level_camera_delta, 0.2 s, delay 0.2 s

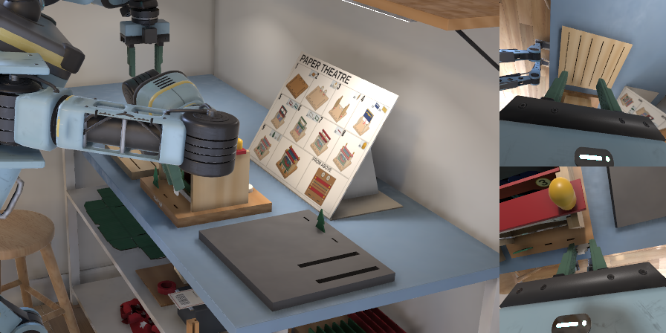R -134 659 1592, 27 95 13, 44 0 -90, 25. L -241 532 1990, -1 100 0, 90 1 43, 55. Base. Camera 1535, 1 36 93, 100 -3 0

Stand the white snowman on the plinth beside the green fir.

R464519576500501501475 L500500500 B500500500
